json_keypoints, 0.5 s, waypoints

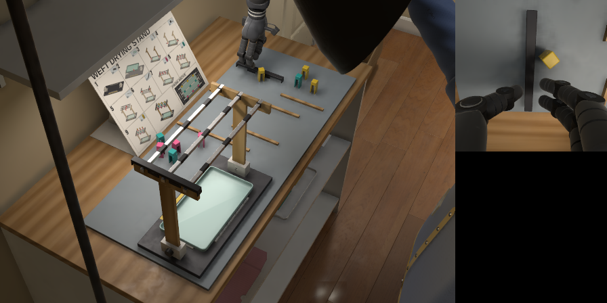R 863 -673 68, 5 2 -100, 13 99 2, 25, tips 0 -24 177, 15 23 178, -15 23 178. Base. Camera 248 908 1318, 29 -64 -71, -91 -41 0
{"arm": {"points": [857.1, -675.3, 188.3, 859.6, -695.5, 67.9, 865.5, -651.0, 69.0], "thumb": [0.0, -24.3, 176.7], "index": [15.2, 22.6, 178.2], "middle": [-15.2, 23.5, 178.5]}, "base": [0.0, 0.0, 0.000]}

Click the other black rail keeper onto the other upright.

{"arm": {"points": [861.8, -676.3, 176.4, 859.1, -698.3, 56.4, 864.0, -653.5, 56.5], "thumb": [0.0, -24.6, 176.8], "index": [15.2, 22.9, 178.3], "middle": [-15.2, 23.4, 178.5]}, "base": [0.0, 0.0, -0.001]}
